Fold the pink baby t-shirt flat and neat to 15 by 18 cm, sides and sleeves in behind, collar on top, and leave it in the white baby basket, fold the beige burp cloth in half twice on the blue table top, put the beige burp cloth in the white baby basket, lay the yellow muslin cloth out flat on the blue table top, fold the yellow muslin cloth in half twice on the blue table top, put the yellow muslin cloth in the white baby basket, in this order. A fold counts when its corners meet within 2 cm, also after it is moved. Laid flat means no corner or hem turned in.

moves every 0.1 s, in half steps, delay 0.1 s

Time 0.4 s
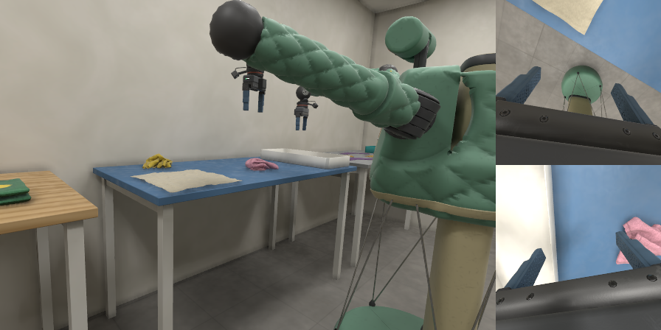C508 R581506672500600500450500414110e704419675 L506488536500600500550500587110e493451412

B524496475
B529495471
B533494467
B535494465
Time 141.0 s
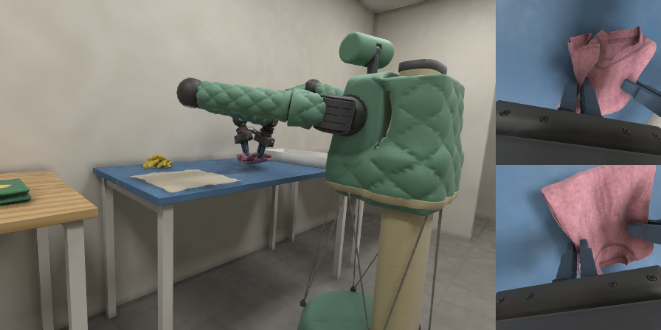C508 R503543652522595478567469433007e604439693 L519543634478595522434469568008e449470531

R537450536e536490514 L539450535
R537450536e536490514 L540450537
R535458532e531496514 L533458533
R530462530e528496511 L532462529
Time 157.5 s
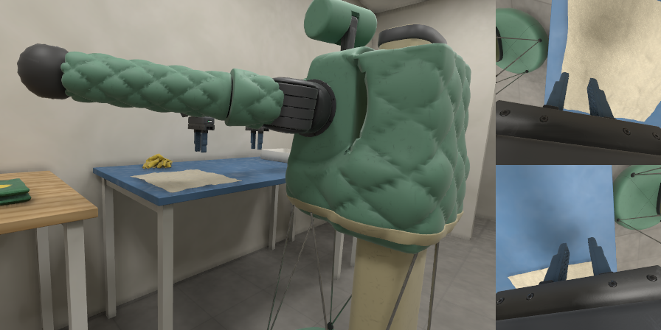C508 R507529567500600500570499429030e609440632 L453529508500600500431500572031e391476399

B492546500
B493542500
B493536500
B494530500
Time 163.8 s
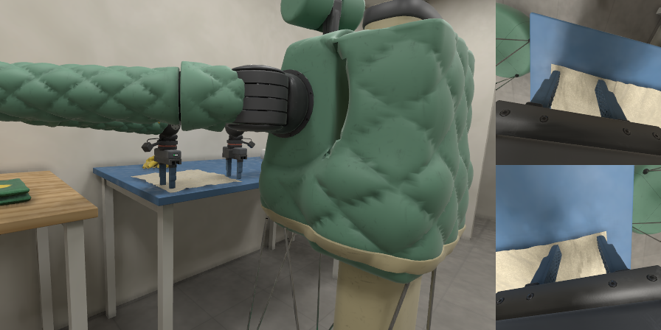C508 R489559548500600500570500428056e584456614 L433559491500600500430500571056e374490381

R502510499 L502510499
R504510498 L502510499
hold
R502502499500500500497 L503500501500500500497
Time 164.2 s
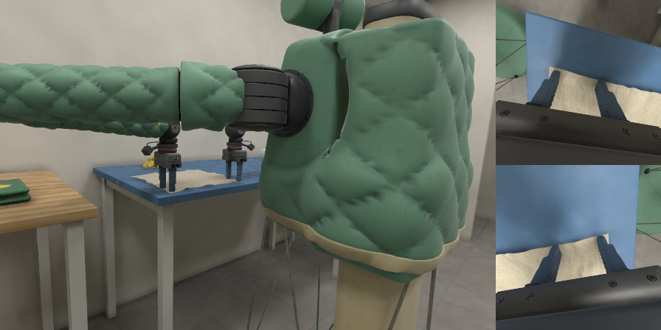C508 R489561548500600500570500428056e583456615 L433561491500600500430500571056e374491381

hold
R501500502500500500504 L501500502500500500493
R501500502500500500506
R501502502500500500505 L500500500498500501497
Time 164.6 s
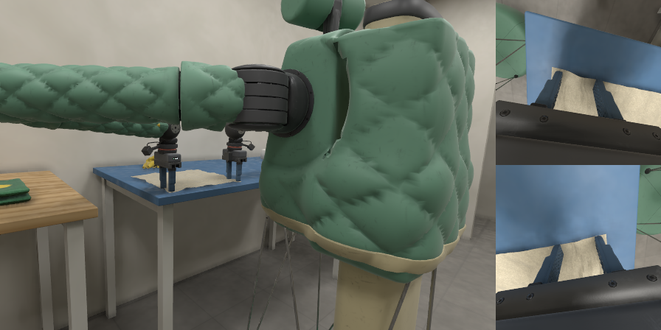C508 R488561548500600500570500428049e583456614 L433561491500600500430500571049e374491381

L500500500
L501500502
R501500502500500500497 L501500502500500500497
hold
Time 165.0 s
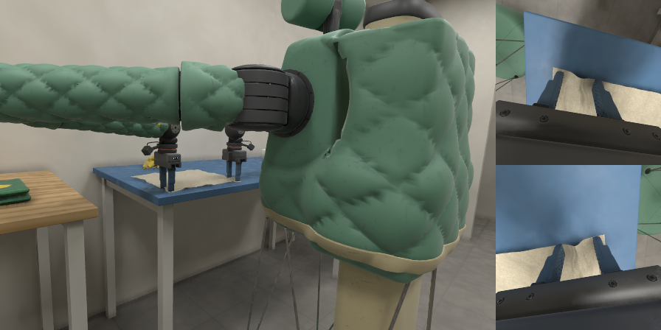C508 R488561548500600500570500428042e583456615 L433561491500600500430500572043e374491382

R500502500 L500500500
hold
hold
R503500501500500500497 L502500499500500500497
L500500500
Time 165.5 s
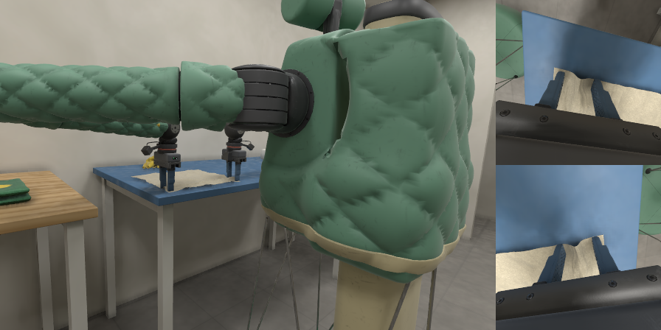C508 R488561548500600500570500428039e583456614 L433561491500600500430500572040e374491382

R501502502
hold
hold
hold
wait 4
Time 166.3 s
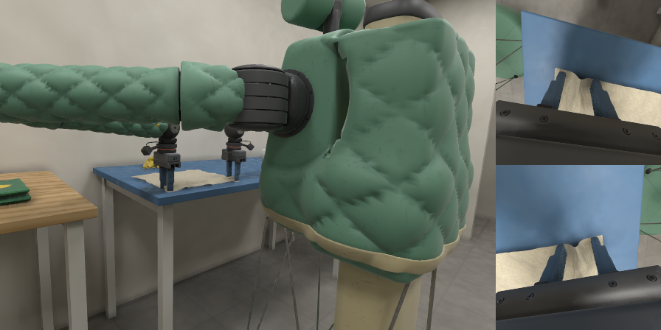C508 R488561549500600500570500429039e583456615 L433561492500600500430500572040e374491382

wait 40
R502500499500500500497 L502500499500500500496
L501500502
R501502502
hold
hold
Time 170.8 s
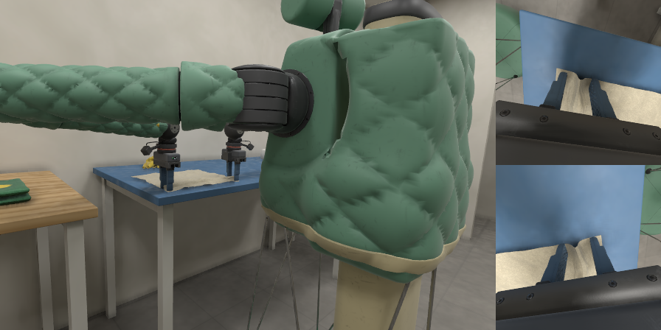C508 R488561549500600500570500429036e583456615 L432561492500600500430500572036e374491382

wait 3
R501500502500500500494 L500500500500500500495
R499500503500500500490 L499500503500500500490
hold
R501502502500500500493 L501500502500500500494
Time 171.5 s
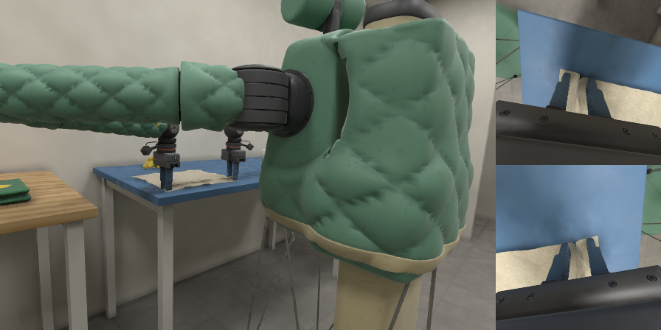C508 R487561549500600500570500429026e582456615 L432561492500600500430500572026e374491382

R499502503 L500500500
R499500503500500500495 L498500501500500500494
R499500503 L499500503
R499502503498502501495 L499500503500500500495
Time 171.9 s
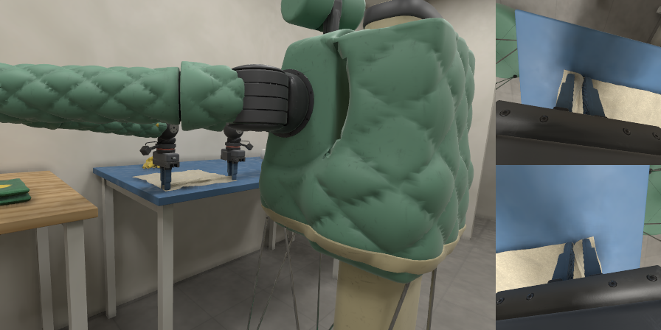C508 R487561550500600500570500429015e582456615 L431561493500600500430500572014e374491382

R499502503
R500500504500500500495 L501500502498498501495
R500500504500500500495 L499500503
R501502502500500500500 L499500503500500500500
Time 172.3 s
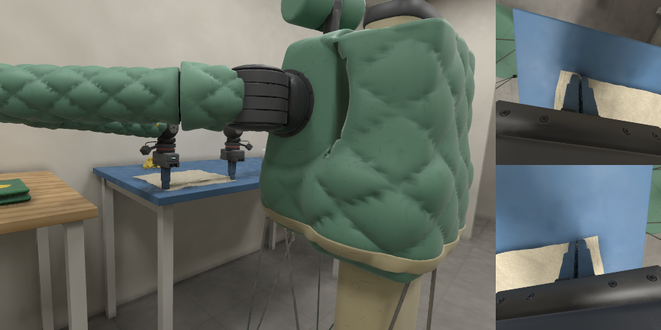C508 R486561550500600500570500428002e583457615 L431561493500600500430500571003e374491383

hold
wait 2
R501494502 L500492500
R499484503499500498500 L499484503497500499500
R497472504496500497500 L497472504496500497500
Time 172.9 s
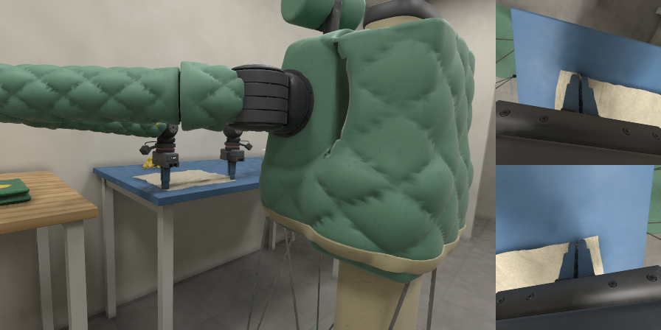C508 R486561551500600500570499428002e583456615 L430561494501600500430501572003e374491383

R496464506496500495500e498486496 L496462506496500495500
R494460507496500495500e498486496 L494458507496500495500
R491458509493500494500e499490498 L494458510496500495500
R490460511492500493500 L490460511493500494500
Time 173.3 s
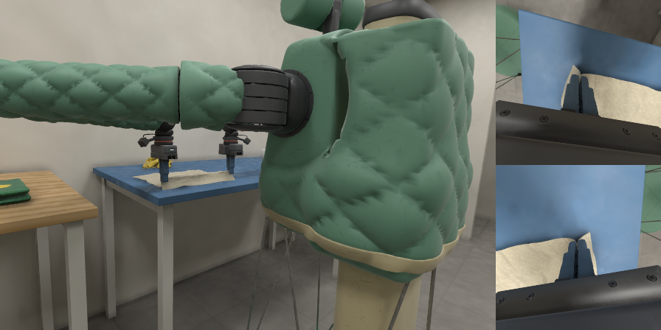C508 R484553552504600496570495429002e584452614 L429553495504600496430505571003e373487384

R488462517492500493500 L488460517489500492500
R481460520491500491500 L483460521489500490500
R479458526489500490500 L478458524489500490500
R475456527488500488500 L474456528488500488500e498480537
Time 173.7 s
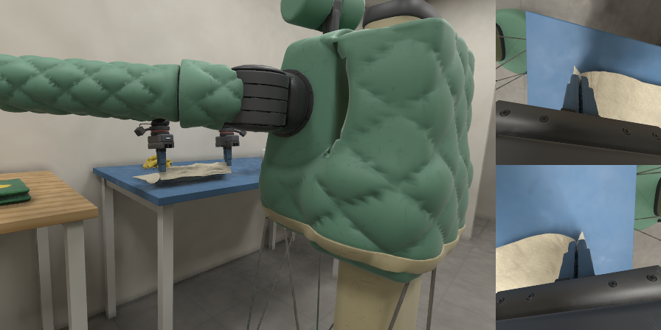C508 R480545556510599489569485429002e583451613 L425545499510599489431515571003e373484389

R472456529487500486500e470498497 L473454531488500488500e498482543
R472460529488500488500e465498497 L472456529488500488500e500490542
R474462528488500488500e468502498 L475462527488500488500
R479466526489500490500 L479466526489500490500
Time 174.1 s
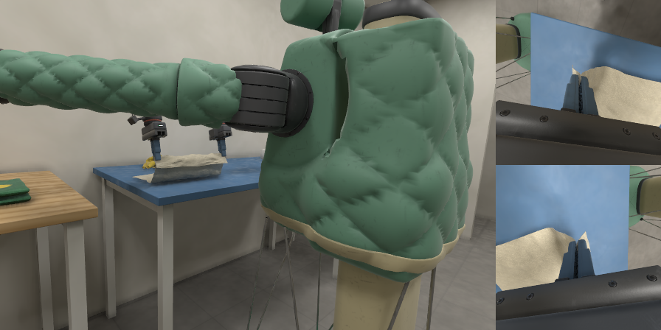C508 R474536563520596480567472432002e579450612 L419536506520596480433529569002e373480397

R482470522491500491500 L482470522491500491500
R487480515495500494500 L487478515493500494500
R491486509496500495500 L491484509
R497492504 L498492505499500498500
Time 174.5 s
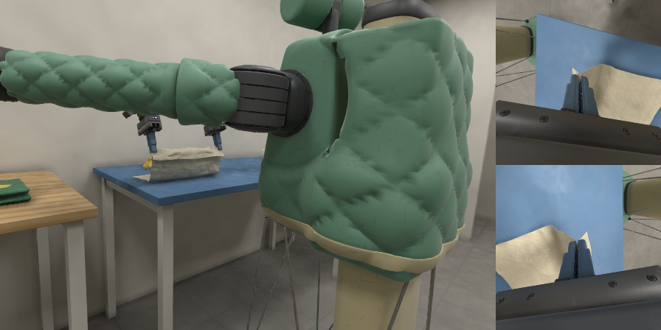C508 R470531567526593474565463434002e575450612 L414531510526593473435537566002e373479402

hold
hold
hold
hold
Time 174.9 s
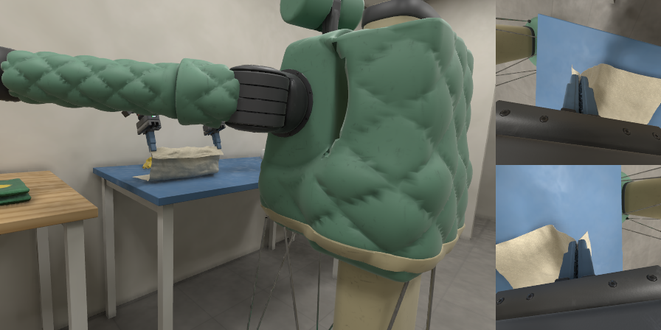C508 R469530567526593473565462434002e575450612 L414530511526593473435537566002e373479402

hold
L501498497
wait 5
R504488498 L504488498
R504478498501500502500 L504478498
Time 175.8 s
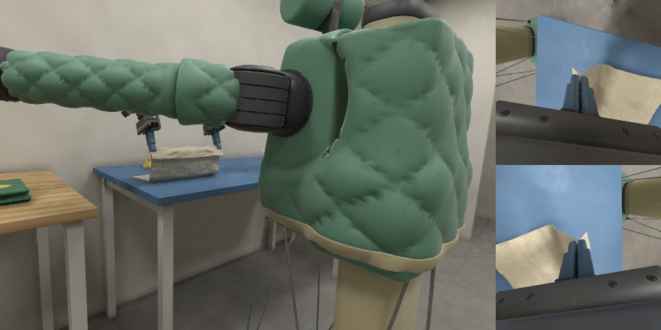C508 R469530567526593473565462434002e575450612 L414530510526593473435537566002e373479401

R506466495e496488495 L506466495501500502500
R508454494503500501500e499480494 L508454494
R508442494e502482495 L508442494501500502500
R509436491501500502500e504480494 L508434494502500504500
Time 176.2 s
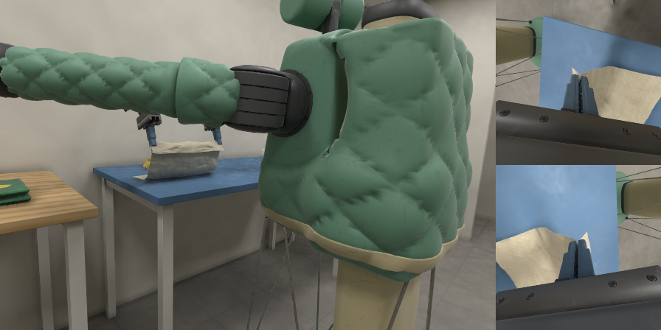C508 R470522567525593474565464433002e578445611 L415522509525593474435536567002e373475400

R511434490501500502500e505474491 L509432491
R511428490 L511428490501500502500
R511432490503500501500 L511432490e503474507
R512436492 L511434490e504470503
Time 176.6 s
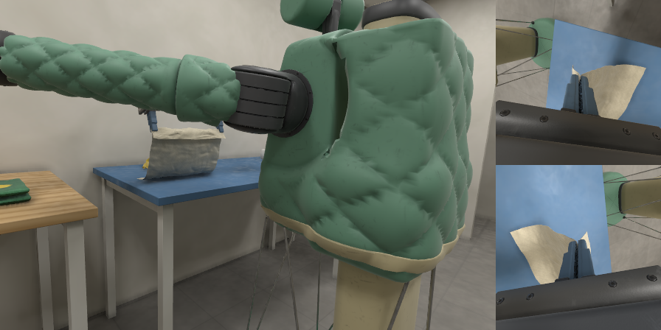C508 R472506564524594476566466433002e581438609 L417506507524594475434534567002e374468399

R513438490 L515438489
R515438486 L515438486e506464499
R518434482 L518434482500500500500e511446495
R521432483 L522432481e510452493
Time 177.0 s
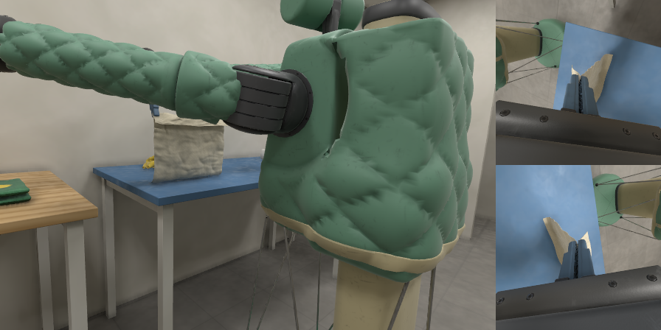C508 R475494562524594476566466433002e585433607 L419494505524594475434535567002e376459397

R520434482 L522434481
R518442482e503482492 L518442482
R514460487e499486494 L512458488
R509472491e496494497 L509472491
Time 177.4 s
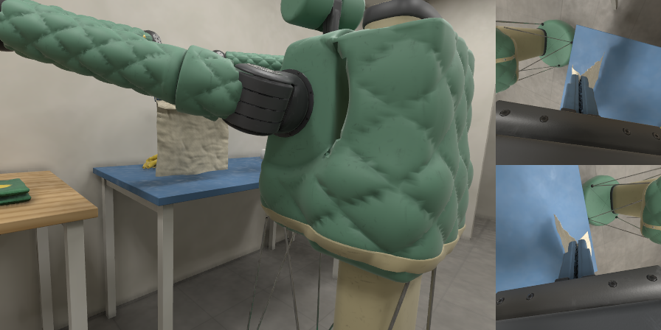C508 R478481558524594476566466433002e588427604 L423481501524594475434534567002e377452395

R506486495e491502500 L507486497
Re492504502
hold
hold
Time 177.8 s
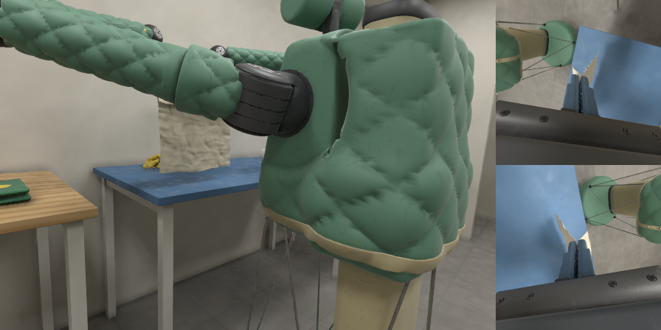C508 R479479558524594476566466433002e588427604 L424479501524594475434534567002e378452395

hold
hold
hold
hold
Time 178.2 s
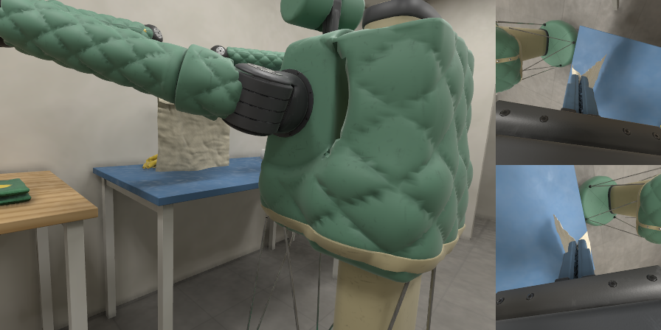C508 R479479558524594476566466433002e588427604 L424479501524594475434534567002e378452395

hold
hold
hold
hold
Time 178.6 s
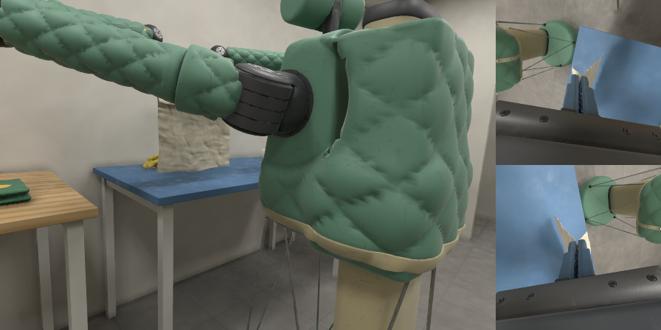C508 R479479558524594476566466433002e588427604 L424479501524594475434534567002e378452395

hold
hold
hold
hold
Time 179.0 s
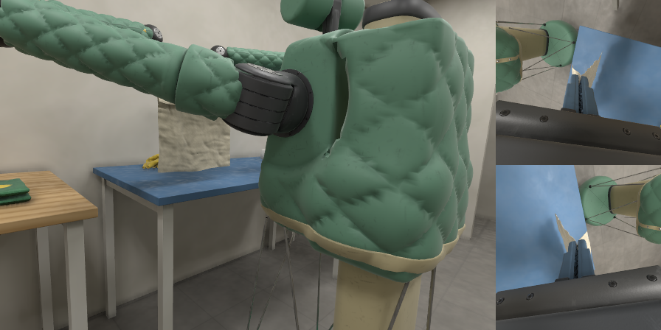C508 R479479558524594476566466433002e588427604 L424479501524594475434534567002e378452395

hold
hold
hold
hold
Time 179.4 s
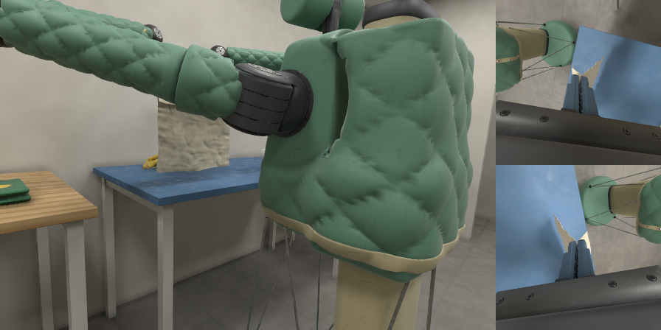C508 R479479558524594476566466433002e588427604 L424479501524594475434534567002e378452395

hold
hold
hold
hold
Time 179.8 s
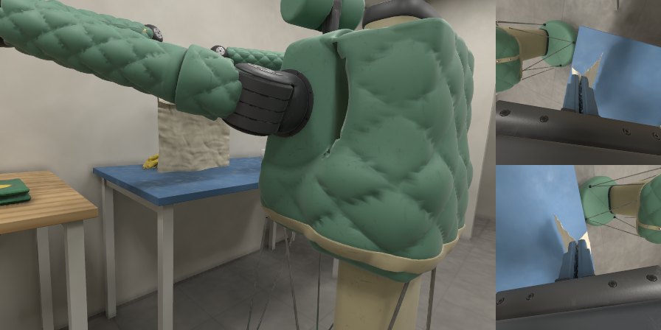C508 R479479558524594476566466433002e588427604 L424479501524594475434534567002e378452395

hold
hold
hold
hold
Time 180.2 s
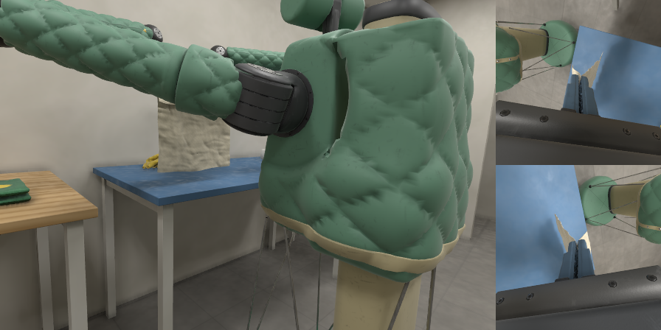C508 R479479558524594476566466433002e588427604 L424479501524594475434534567002e378452395

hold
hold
R499504503 L499504503
R494512510 L493512508
R487522515 L487522515
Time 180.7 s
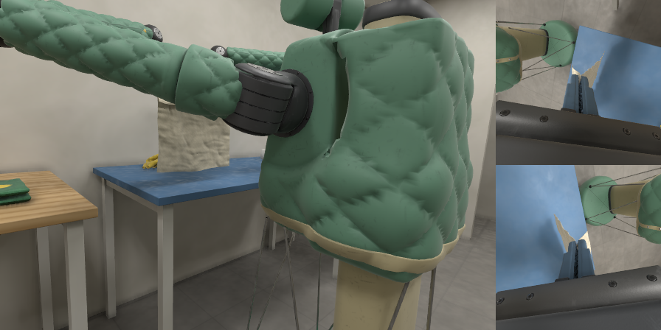C508 R479480558524594476566466433002e588427604 L423480501524594475434534567002e377453396

R483530519 L483530519
R480536523e473522508 L480534523
R478536524e470520507 L478534524
R478536524e469524508 L478534524
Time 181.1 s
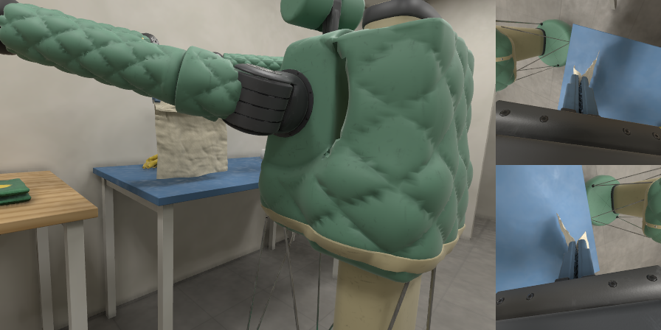C508 R474487563524594476566466433002e584431606 L418487506524594475434535567002e376456399

R477538526e466526507 L477538526
R474540530e466528507 L475540527
R471542532e461530507 L471542532
R469544533e461530507 L470542534
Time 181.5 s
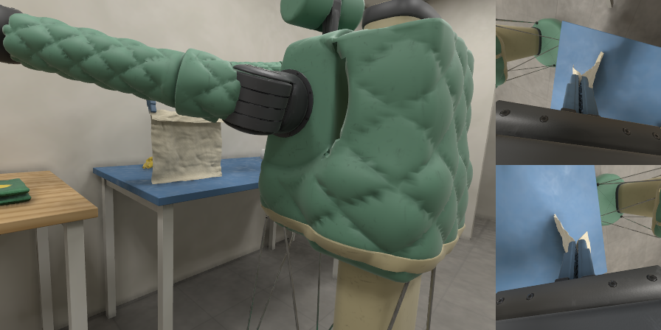C508 R468497569524594475565465433002e578436607 L412496512524594475434535567002e375460403

R470546534e459532506 L470546534
R469544533e459532506 L469542533
R469542533e456534505 L469542533
R471542532e457532503 L471542532
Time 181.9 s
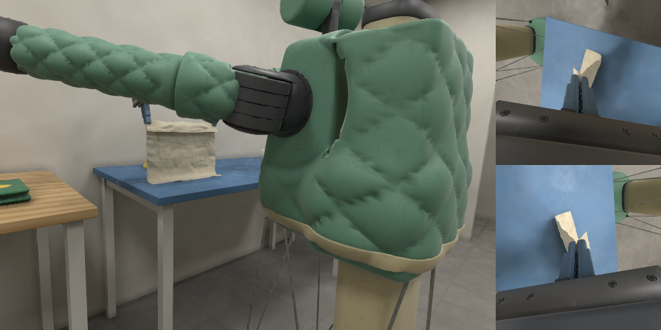C508 R460507577524594475566465433002e571441608 L405507520524594475434535567002e375465409

R470546534e457534503 L470546534
R468544535e454534502 L468544535
R466544536e452536501 L466544536
R468546535e453538500 L468544535
